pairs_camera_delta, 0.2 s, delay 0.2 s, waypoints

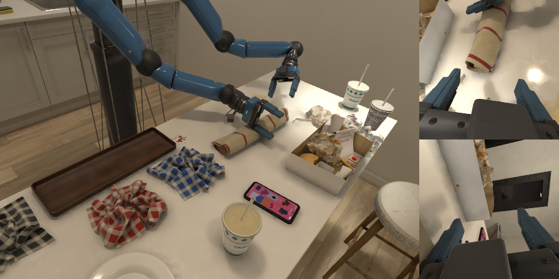R 229 -49 962, 71 57 -41, 17 -71 -68, 93. L 310 -198 1179, -32 93 -19, -70 -10 71, 94. Base. Camera 1560, 9 -77 -63

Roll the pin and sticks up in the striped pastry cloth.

R: position x=+0 y=+2 z=+0 rotation rx=-0.4 ry=+0.2 rz=-0.1 grip=+1 | L: position x=+0 y=-2 z=-18 rotation rx=+5.0 ry=+0.6 rz=-5.6 | base forward=+0 left=+0 turn_left=+0.0
